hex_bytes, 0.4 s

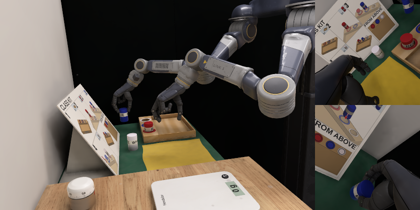R -194 312 1192, -1 100 0, -100 -1 -1, 34, tips 15 21 124, 24 69 125, 6 70 125, -10 40 60, -21 39 54. L 25 278 900, 1 100 0, 100 -1 -6, 60, tips 15 -10 125, 24 -84 125, 6 -84 125, -10 -40 66, -21 -39 59. Base. Camera 422, -2 24 97, 100 7 0

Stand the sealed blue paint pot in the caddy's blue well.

96E3D78287FB80A7C6CE98018127F58008008008008008008018067ED7FD8067EF7FC8047FF80080080060A800800800800800800800800800800800800800800800800800800
